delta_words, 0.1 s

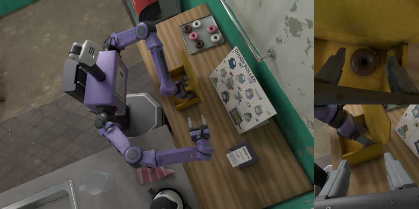R -9 1202 297, -14 47 87, 99 0 15, 60. L -46 1332 512, 53 83 20, 36 -1 -93, 71. Base. Camera 1410, -17 94 31, 98 18 0

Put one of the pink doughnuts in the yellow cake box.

R right 0 L left 14 up 48 away 31 ccw 1 B500500500
